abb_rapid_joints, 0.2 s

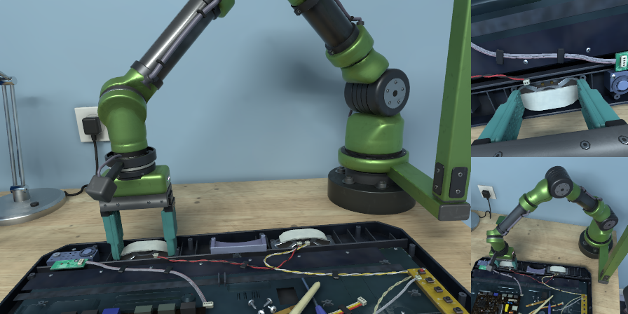R joints -27 39 -1 95 -14 53 98, 411 205 25, 0 0 -100, 100 8 0, 72. Camera 239 661 298, 5 -96 -29, -100 -4 -6
MoveAbsJ [-27.1,39.2,-0.7,95.0,-13.6,53.5,97.7], vmax, fine, tool0;
g_MoveTo 71.7;

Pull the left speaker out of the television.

MoveAbsJ [-27.2,39.1,-0.7,95.4,-13.5,53.1,97.8], vmax, fine, tool0;
g_MoveTo 61.1;
